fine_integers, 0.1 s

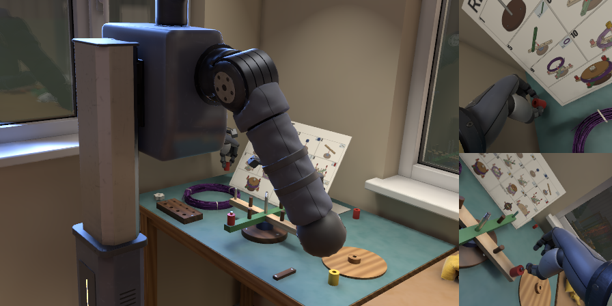R 436 -99 133, 25 -9 -96, 93 32 21, 20, tips 15 22 124, 15 71 125, 6 43 74, -10 40 66, -21 39 59. L 597 436 79, -1 14 -99, -99 -11 -1, 7, tips 15 -31 124, 16 -62 126, 6 -44 63, -10 -41 56, -22 -41 51. Base. Camera -588 -953 658, 63 73 -28, 76 -64 4
43592,-9885,13274,16990,23301,1152,1961,1490,2249,12436,1507,7080,12539,624,4339,7401,-968,4049,6583,-2108,3941,5898,59652,43577,7948,-22582,20305,1574,666,1514,-3143,12416,1578,-6171,12553,620,-4448,6310,-1011,-4146,5645,-2164,-4106,5119,0,0,0

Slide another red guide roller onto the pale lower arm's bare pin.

48682,-9259,13865,17374,23068,1612,1951,1513,2327,12436,1543,7030,12534,614,4356,7429,-969,4055,6530,-2175,3951,5855,57063,40787,11329,-22272,20750,1542,0,1615,-4272,12104,1716,-5059,12232,617,-4472,6307,-1011,-4346,5545,-2164,-4206,5119,-5,1,0
